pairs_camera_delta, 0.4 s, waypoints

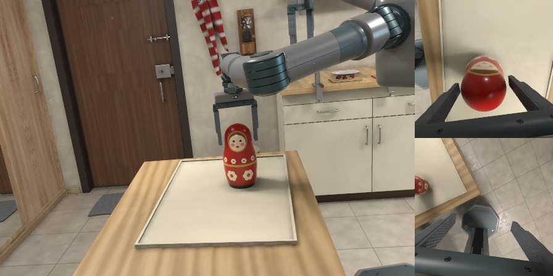R 374 -382 1632, 11 95 29, 64 -29 71, 128. L 105 3 1430, 11 95 29, -99 12 -3, 112. Base. Camera 1461, -11 -95 -29

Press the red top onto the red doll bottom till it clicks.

R: position x=+0 y=+0 z=+0 rotation rx=+0.0 ry=+0.0 rz=-0.1 | L: position x=-1 y=-13 z=-4 rotation rx=+0.0 ry=+0.1 rz=-0.1 grip=+5
